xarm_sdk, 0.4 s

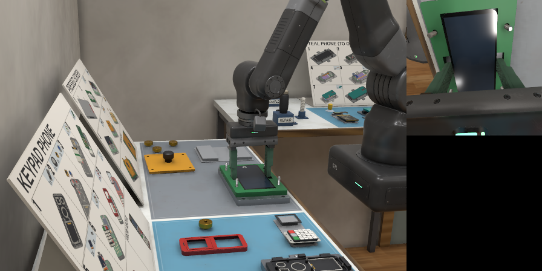R 418 -2 35, -2 -1 -100, 100 0 -2, 71. Base. Camera 716 1020 424, -17 -95 -27, -99 17 2
arm.set_servo_cartesian([418.3, -1.9, 35.1, -178.6, 0.8, 90.1])
arm.set_gripper_position(550)
base.move(0.0, 0.0, 0.0)

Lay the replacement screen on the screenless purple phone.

arm.set_servo_cartesian([416.8, -2.7, 31.3, -180.0, 0.2, 90.1])
arm.set_gripper_position(512)
base.move(0.0, -0.1, 0.0)
